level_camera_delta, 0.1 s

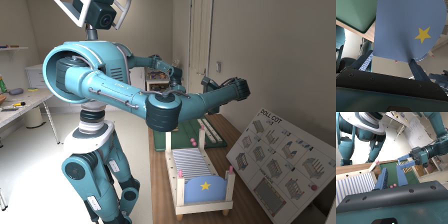R 98 248 743, -66 45 60, 15 -71 69, 24. L 29 331 895, -5 81 -59, 65 -43 -63, 99. Base. Camera 1352, 0 35 94, 100 0 0

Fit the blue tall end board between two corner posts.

R500499500501501500500 L486478459491515496490
